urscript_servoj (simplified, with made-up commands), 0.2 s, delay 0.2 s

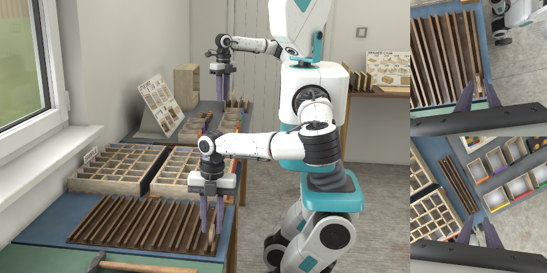R joints 137 70 -122 106 -72 98 68, 400 -379 239, 0 0 -100, -58 -82 0, 30. L joints 77 93 -90 123 -97 79 -58, 317 419 45, 0 0 -100, -100 -2 0, 30. Torso joints 327. Base. Camera 151 1437 666, 17 -93 -32, -98 -18 0
right: servoj([2.3891, 1.2150, -2.1258, 1.8474, -1.2543, 1.7156, 1.1918])
right: rq_move(196)
left: servoj([1.3367, 1.6199, -1.5623, 2.1446, -1.6848, 1.3774, -1.0111])
left: rq_move(195)
set_torso([0.327])
set_base([0.000, 0.000, 0.0000])

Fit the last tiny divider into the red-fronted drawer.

left: servoj([1.3153, 1.6128, -1.5775, 2.1380, -1.7054, 1.3458, -1.0033])
left: rq_move(255)
